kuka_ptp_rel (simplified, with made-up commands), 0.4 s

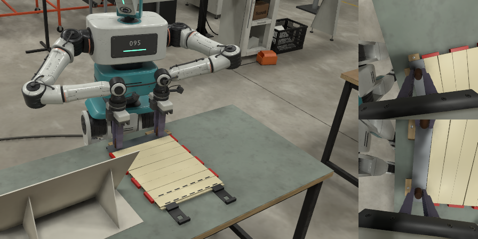R joints 65 40 -79 124 -109 96 164, 345 -133 30, 1 0 -100, 99 13 1, 24. L joints 91 25 -107 124 81 -76 -163, 308 64 28, 0 0 -100, 99 12 0, 25. Torso joints 391. Base. Camera 1732 -557 1006, -77 39 -50, 41 91 8

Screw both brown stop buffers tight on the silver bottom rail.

R: PTP_REL {A1 -0.07, A2 0.11, A3 0.03, A4 -0.05, A5 -0.01, A6 -0.07, A7 0.03}
R: GRIP(39.5)
L: PTP_REL {A1 0.07, A2 -0.34, A3 -0.13, A4 0.21, A5 -0.55, A6 -0.17, A7 0.42}
L: GRIP(35.0)
